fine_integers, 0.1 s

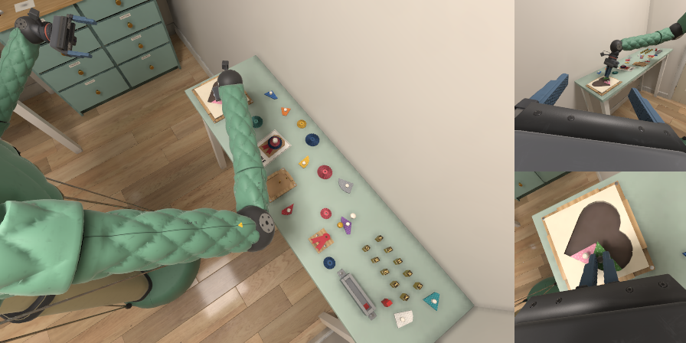R 780 -53 55, 26 42 -87, 86 -52 1, 12. L 570 371 267, 49 -87 -7, -83 -43 -37, 110. Base. Camera 288 -581 936, 30 23 -92, 59 -81 -1
78007,-5318,5502,-24544,-13912,-6557,1159,57047,37123,26730,15138,-13262,17674,11000,0,0,0

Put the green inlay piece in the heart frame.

77963,-5337,4916,-24388,-13988,-6603,622,57063,37121,26726,15157,-13290,17654,11000,2,-2,0
